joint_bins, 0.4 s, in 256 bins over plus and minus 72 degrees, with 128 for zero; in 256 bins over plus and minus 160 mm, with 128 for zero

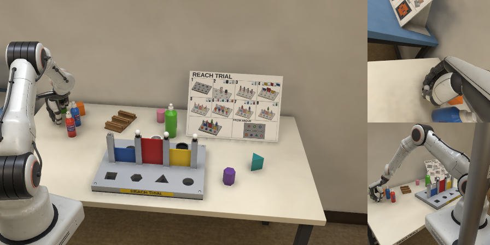R joints -22 50 82 44 26 -80, 708 361 790, 1 0 -100, 61 79 1, 11, tips 22 47 176, 33 80 178, 9 79 177, -14 57 91, -30 56 81. Torso joints 505. Base. Camera -477 -625 1736, 80 24 -56, 30 -95 2

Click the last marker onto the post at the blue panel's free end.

128 128 128 128 128 128 0 128 130 127 128 126 128 128 126 128 128 129 123 128 130 124 128 128 128 128
